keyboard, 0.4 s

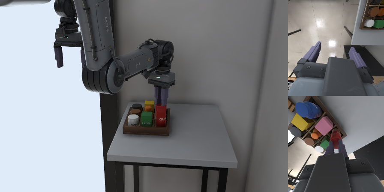R 68 420 1052, 0 100 1, 81 0 -59, 18. L -270 266 1039, 0 100 0, 96 0 -28, 94. Base. Camera 555, 0 35 94, 100 0 0

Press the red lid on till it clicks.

R> a46 r30 s20 i4 l3 z40
